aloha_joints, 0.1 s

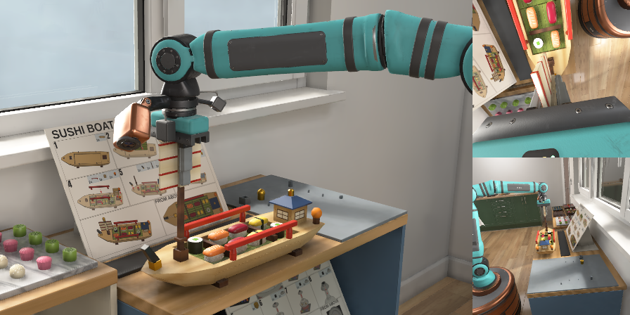R joints -30 4 94 0 83 -68, 610 315 217, -1 0 -100, -99 -14 1, 17. Camera -448 1063 596, 74 -62 -25, -64 -77 2
[-0.519, 0.065, 1.638, 0.004, 1.448, -1.189, 0.15]

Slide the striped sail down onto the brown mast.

[-0.520, 0.063, 1.630, 0.005, 1.457, -1.189, 0.11]
